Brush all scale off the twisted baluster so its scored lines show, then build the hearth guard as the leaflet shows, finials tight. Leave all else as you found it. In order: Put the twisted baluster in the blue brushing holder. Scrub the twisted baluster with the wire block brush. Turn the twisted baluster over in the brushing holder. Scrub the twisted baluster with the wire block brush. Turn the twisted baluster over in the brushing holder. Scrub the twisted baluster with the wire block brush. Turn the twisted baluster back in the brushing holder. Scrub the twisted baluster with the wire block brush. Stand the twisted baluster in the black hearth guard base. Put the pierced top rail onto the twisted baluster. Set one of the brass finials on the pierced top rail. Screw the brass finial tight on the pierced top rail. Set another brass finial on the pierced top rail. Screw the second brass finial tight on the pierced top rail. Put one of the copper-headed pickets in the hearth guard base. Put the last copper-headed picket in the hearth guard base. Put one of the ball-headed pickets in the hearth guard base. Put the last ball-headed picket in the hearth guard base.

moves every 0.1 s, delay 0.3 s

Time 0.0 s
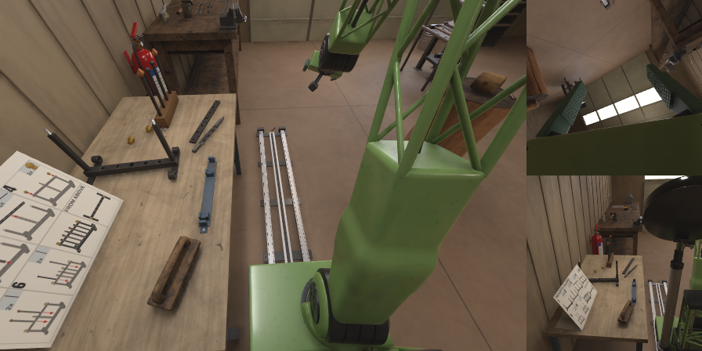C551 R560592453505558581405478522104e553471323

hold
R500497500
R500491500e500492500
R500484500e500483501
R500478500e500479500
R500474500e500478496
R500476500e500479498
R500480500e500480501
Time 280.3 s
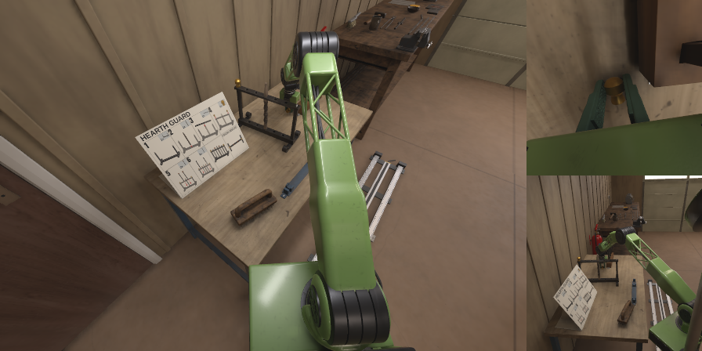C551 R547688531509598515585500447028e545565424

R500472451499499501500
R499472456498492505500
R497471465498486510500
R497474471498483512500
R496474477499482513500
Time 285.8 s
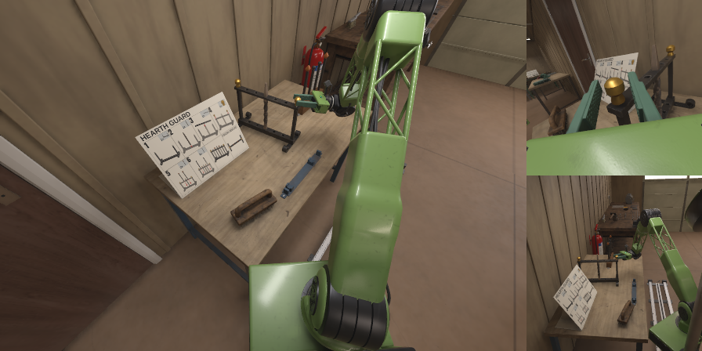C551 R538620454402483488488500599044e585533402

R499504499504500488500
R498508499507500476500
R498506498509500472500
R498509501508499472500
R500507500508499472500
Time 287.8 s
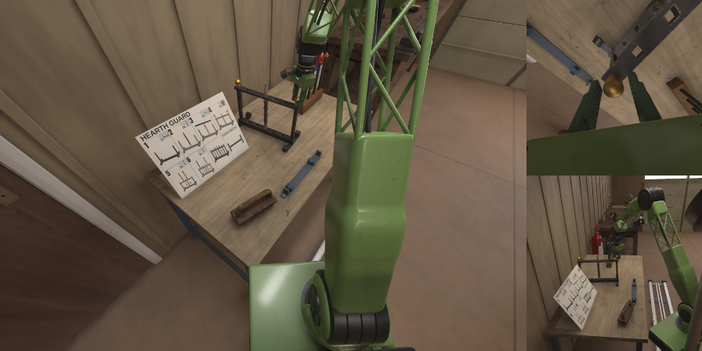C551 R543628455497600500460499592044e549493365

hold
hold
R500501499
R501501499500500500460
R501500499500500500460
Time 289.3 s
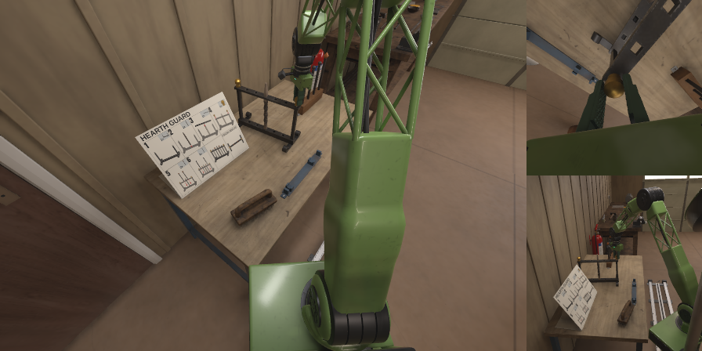C551 R543628454500600500470500595028e547492365

R500500499500540500500
R500500499500540500500
R500500500500539500500
R500500500500539500500
R500500500500540500500
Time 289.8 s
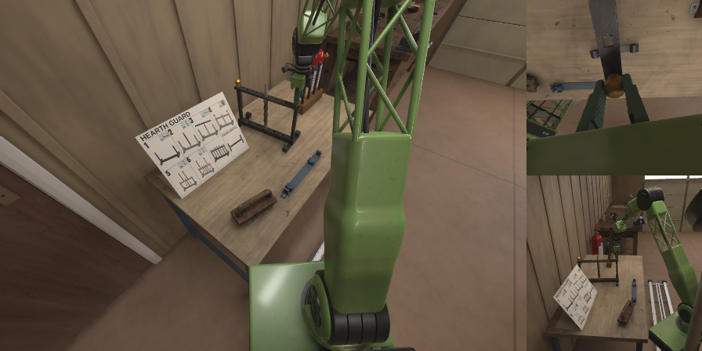C551 R543628454500600500549500587028e547492365

R500500500500540500500
R500500500500539500500
R500500500500539500500
R500500500500539500500
R500500500500539500500
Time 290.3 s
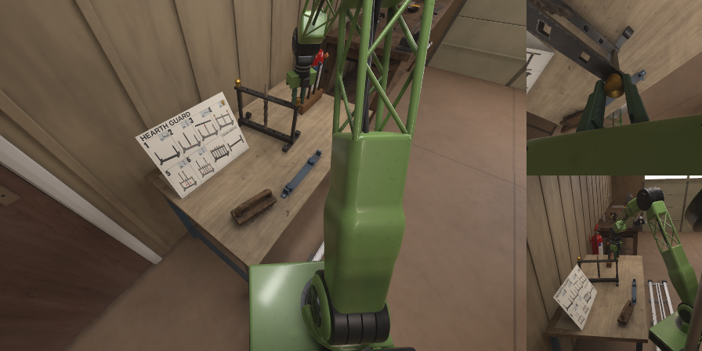C551 R543629454500600500593500536028e547492365

R500500500500539500500
R500500500500539500500
R500500500500539500500
R500500500500539500500
R500500500500539500500
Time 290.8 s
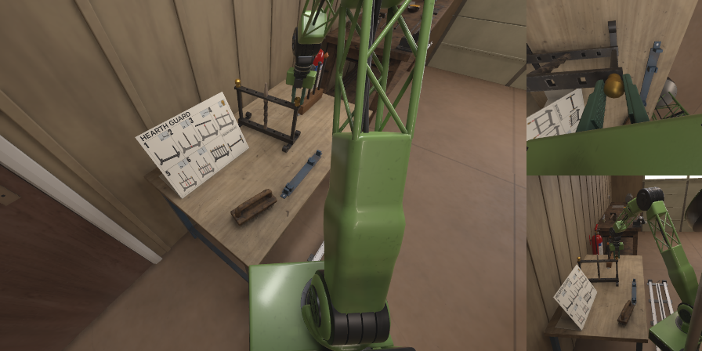C551 R543629454500600500589500455028e547492365

R500500500500539500500
R501500500500539500500
R501500500500539500500
R500500500500539500500
R500500499500539500500
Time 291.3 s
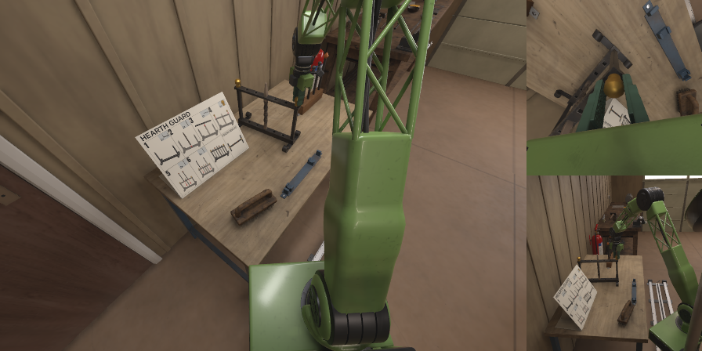C551 R543629455500600500534500406028e547492365

R500500499500539500500
R501500499500539500500
R501500499500539500500
R501500499500539500500
R500500499500539500500
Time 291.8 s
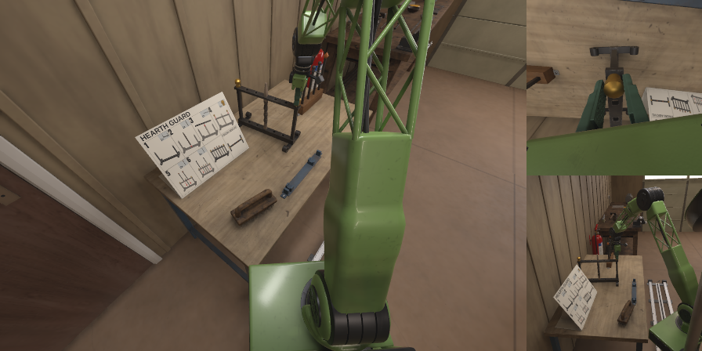C551 R543629454500600500460500408028e547492365

R500500499500539500500
R500500499500538500500
R501500499500528500500
R501500499500512500500
R500500499500503500500
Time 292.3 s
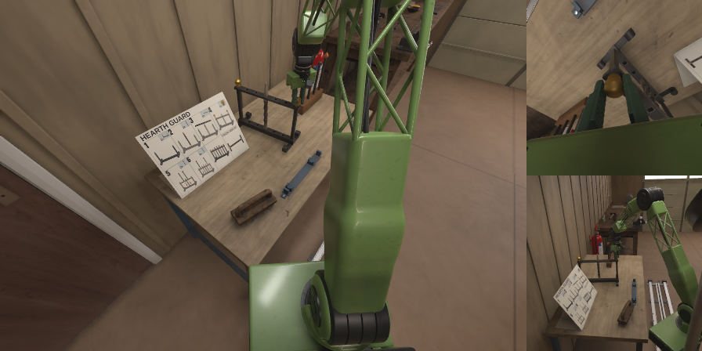C551 R543629455500600500408500460028e547492365

hold
R500500499500499500512
hold
hold
hold
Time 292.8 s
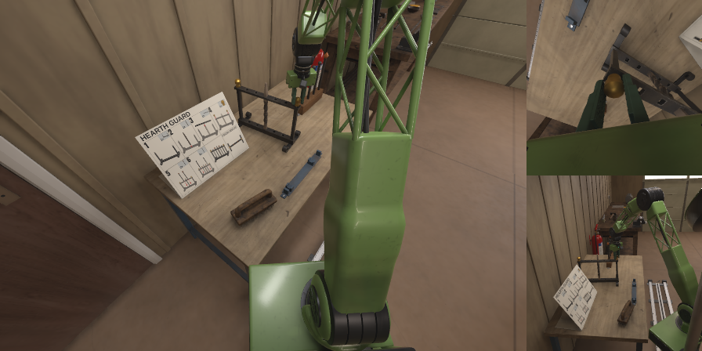C551 R543629455500600500402500478028e547492365

hold
R500500500500489500500
R500500500500473500500
R500500500500463500500
R500500500500461500500
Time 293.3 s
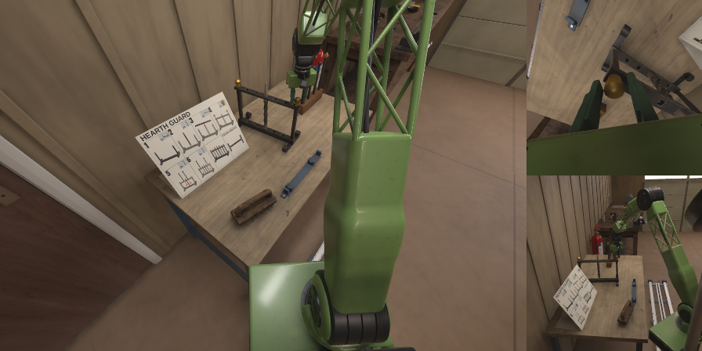C551 R543629454500600500403500475040e547492365

R500500500500461500500
R500500500500460500500
R500500500500460500500
R500500500500460500500
R500500500500460500500
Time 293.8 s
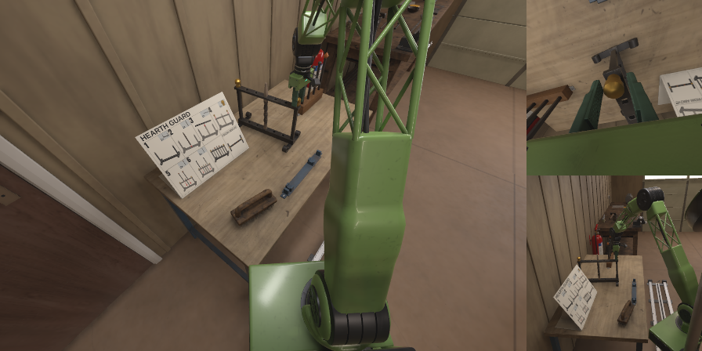C551 R543629454500600500437500423040e547492365

R500500500500461500500
R500500500500461500500
R500500500500460500500
R500500500500460500500
R500500500500461500500
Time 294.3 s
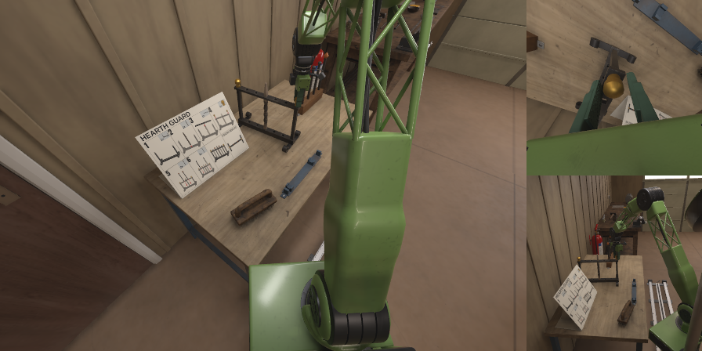C551 R543629454500600500516500401040e547492365

R500500500500461500500
R500500500500460500500
R500500500500460500500
R500500500500460500500
R500500500500460500500
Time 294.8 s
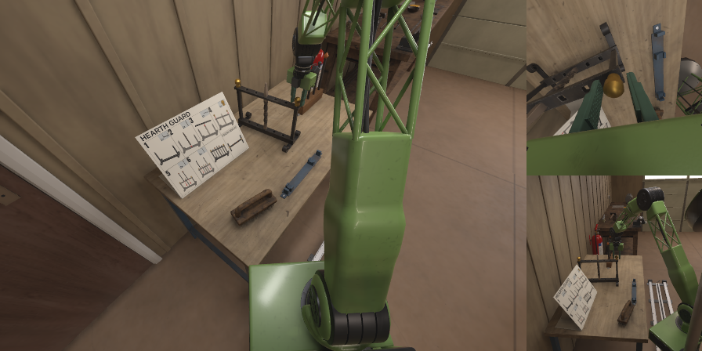C551 R543629454500600500580500440040e547492365

R500500500500461500500
R500500500500461500500
R500500500500460500500
R500500500500460500500
R500500500500461500500
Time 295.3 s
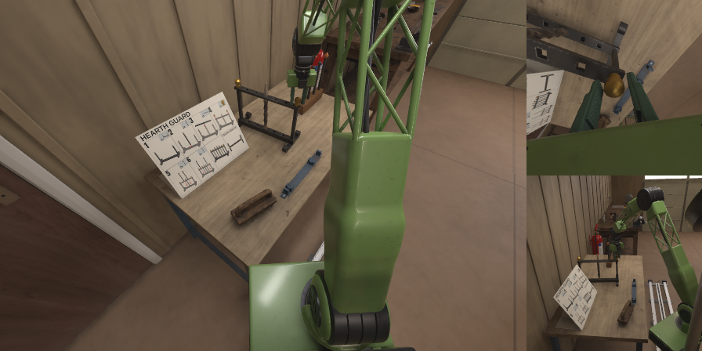C551 R543629454500600500600500506040e547492365

R500500500500461500500
R500500500500460500500
R500500500500460500500
R500500500500460500500
R500500500500460500500
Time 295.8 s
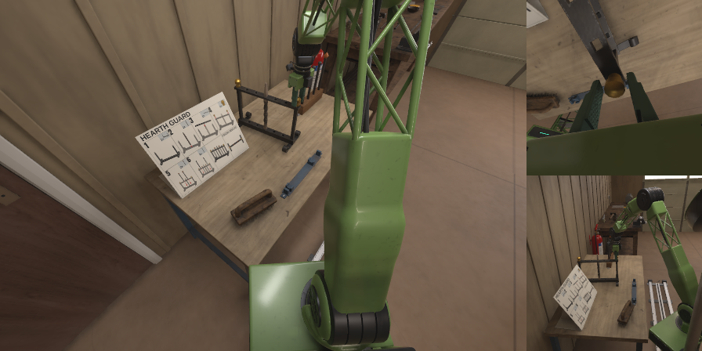C551 R543629454500600500562500579040e547492365

R500500500500461500500
R500500500500461500500
R500500500501460500500
R500500500501460500500
R500500500500461500500
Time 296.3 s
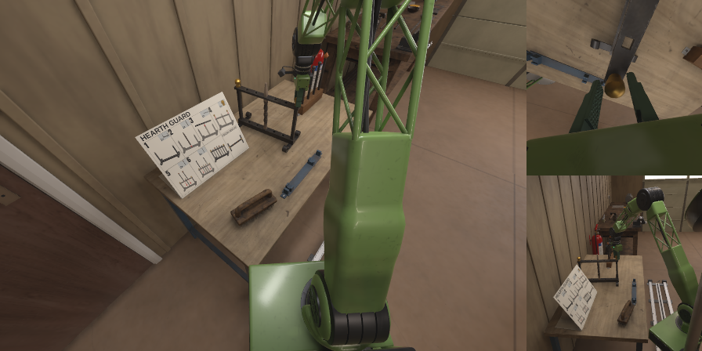C551 R543629454500600499490501599040e547492365

R500500500499461500500
R500500500500460500500
R500500500500460500500
R500500500500462500460
R500500501500474500500
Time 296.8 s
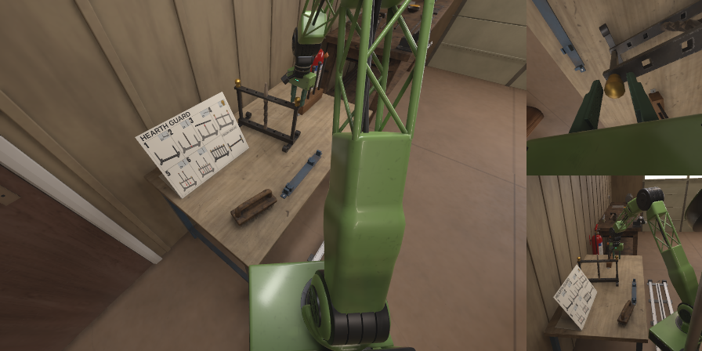C551 R543629454500600500423500564040e547492365

hold
R500500500
hold
R500500500500514500500
R500500500500531500500
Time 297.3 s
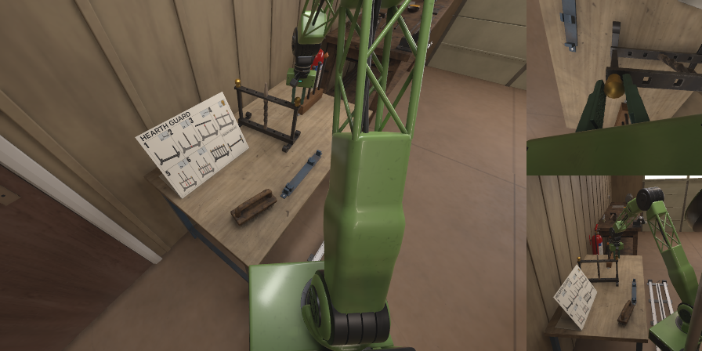C551 R543629454500600500403500523028e547492365

R500500500500538500500
R500500500500539500500
R500500500500540500500
R501500500500540500500
R501500500500540500500
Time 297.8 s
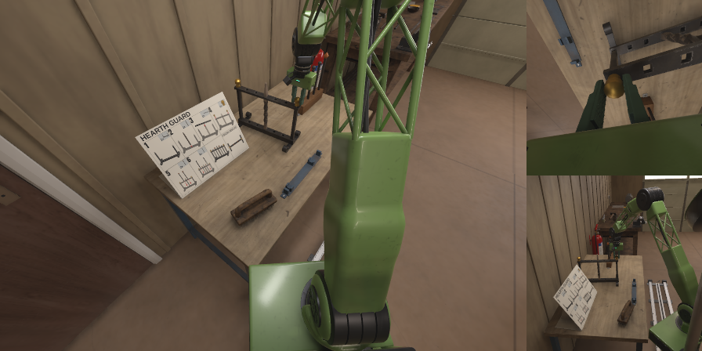C551 R543629454500600500418500557028e547492365

R501500500500540500500
R500500500500539500500
R501500500500539500500
R501500499500540500500
R501500499500540500500
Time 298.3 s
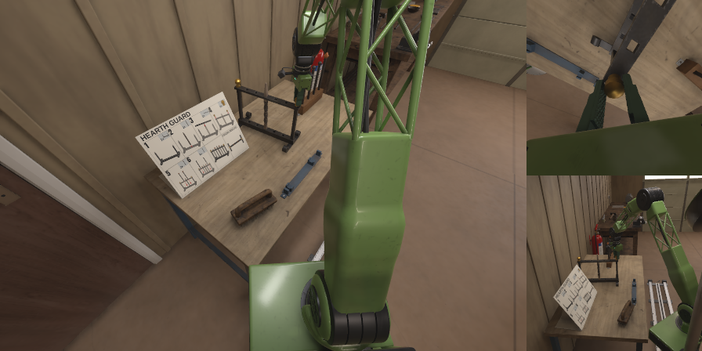C551 R543629454500600500489500599028e547492365

R501500499500540500500
R501500499500540500500
R501500499500539500500
R501500499500539500500
R501500499500540500500
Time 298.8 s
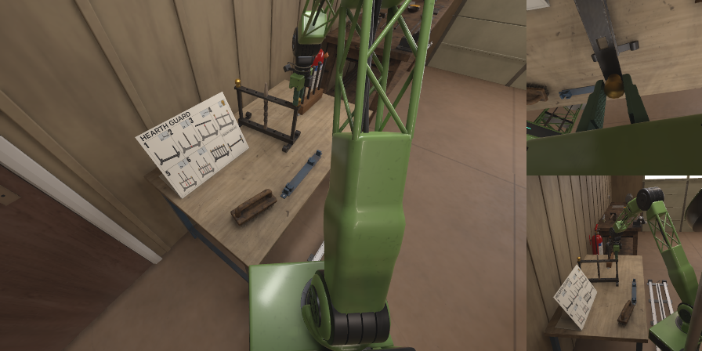C551 R543629455500600500555500583028e547492365

R501500499500540500500
R501500499500540500500
R500500499500540500500
R500500499500539500500
R500500499500539500500
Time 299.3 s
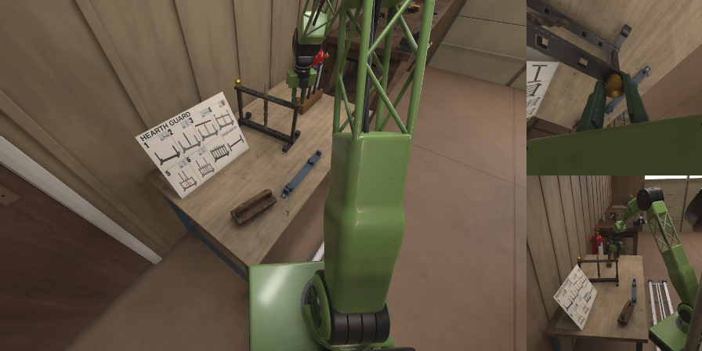C551 R543629455500600500598500522028e547492365

R500500499500540500500
R500500499500540500500
R500500499500540500500
R500500499500540500500
R500500499500539500500
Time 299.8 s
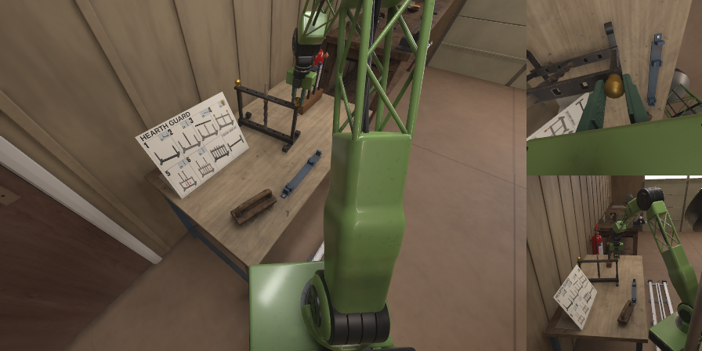C551 R543629455500600500581500441028e547492365

R500500499500539500500
R500500499500540500500
R500500499500540500500
R500500499500540500500
R500500499500540500500
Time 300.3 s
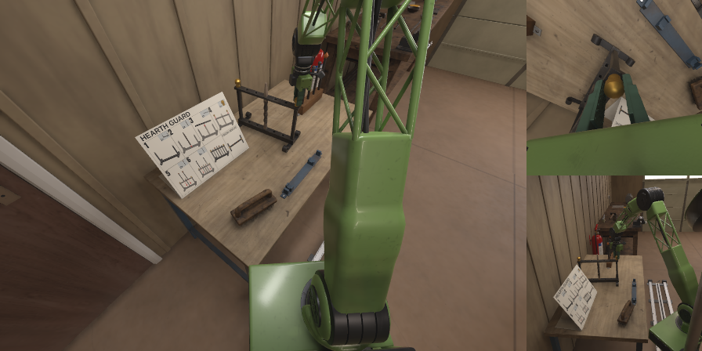C551 R543629455500600500517500401028e547492365

R500500499500539500500
R500500500500539500500
R500500500500540500500
R500500500500540500500
R500500500500539500500
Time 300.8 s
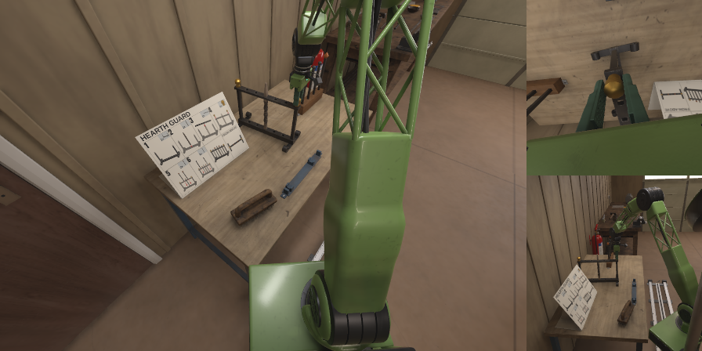C551 R543629454500600500450500413028e547492365

R500500500500537500500
R500500500500523500500
hold
hold
R500500500500500500512
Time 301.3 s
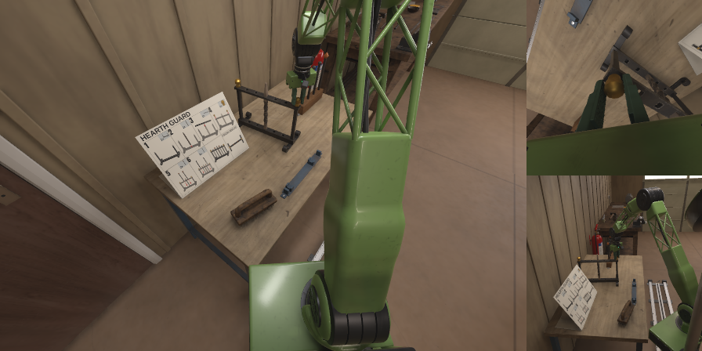C551 R543629454500600500404500471028e547492365

hold
hold
hold
R500500500500497500500
R500500500500483500500
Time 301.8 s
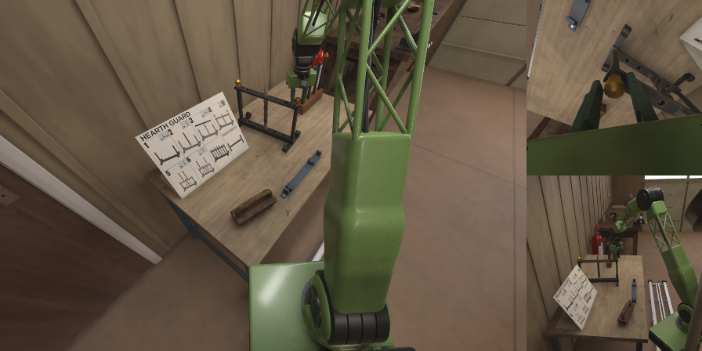C551 R543629454500600500403500477039e547492365

R500500500500468500500
R500500500500461500500
R500500500500460500500
R500500500500461500500
R500500500500461500500
